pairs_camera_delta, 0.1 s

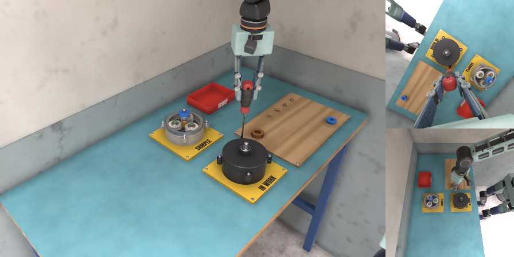R 149 -103 938, 1 80 60, -100 5 -5, 31. Base. Camera 1583, -1 -80 -60

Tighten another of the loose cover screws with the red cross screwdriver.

position x=+0 y=+3 z=+2 rotation rx=+0.0 ry=+0.1 rz=+0.1 grip=-31
